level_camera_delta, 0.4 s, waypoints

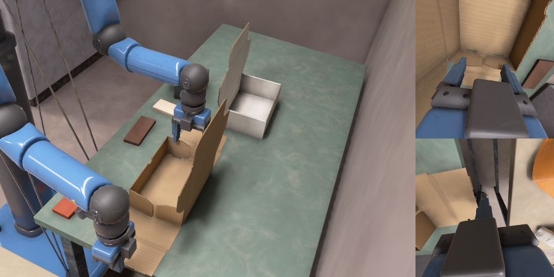R -130 852 480, 0 100 -1, -38 0 -93, 0. L 25 803 861, 2 100 -1, -92 2 38, 81. Base. Camera 888, 6 67 74, 100 -9 0

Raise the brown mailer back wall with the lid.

R505502499500500500500 L503511500500500500499
